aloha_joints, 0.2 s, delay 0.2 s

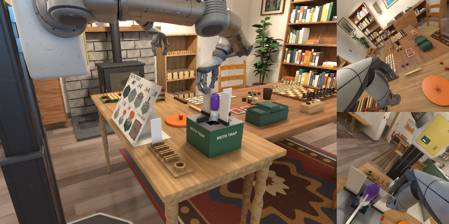R joints 84 25 -99 46 -52 104 30, 608 -84 246, -6 -1 -100, -100 -3 6, 12, tips 16 34 135, 25 60 136, 7 63 135, -11 44 68. L joints 81 84 -73 122 -116 74 -103, 555 298 382, 0 0 -100, -97 -26 0, 47, tips 13 -19 134, 25 -82 135, 6 -82 135, -11 -44 71. Torso joints 844. Base. Camera 53 -857 487, 40 85 -34, 90 -43 -2
[1.408, 1.463, -1.280, 2.129, -2.017, 1.285, -1.794, 0.45, 0.013, -0.019, 0.134, 0.025, -0.082, 0.135, 0.006, -0.082, 0.135, -0.011, -0.044, 0.071, 1.470, 0.439, -1.729, 0.795, -0.916, 1.809, 0.530, 0.11, 0.016, 0.034, 0.135, 0.025, 0.060, 0.136, 0.007, 0.063, 0.135, -0.011, 0.044, 0.068, 0.844, 0.000, 0.000, 0.000]

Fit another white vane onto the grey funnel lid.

[1.408, 1.463, -1.280, 2.129, -2.017, 1.285, -1.794, 0.46, 0.013, -0.019, 0.134, 0.026, -0.083, 0.135, 0.007, -0.083, 0.135, -0.011, -0.044, 0.071, 1.512, 0.472, -1.708, 0.840, -0.899, 1.840, 0.564, 0.13, 0.016, 0.032, 0.135, 0.025, 0.061, 0.136, 0.007, 0.064, 0.135, -0.011, 0.044, 0.068, 0.845, 0.000, 0.000, 0.000]
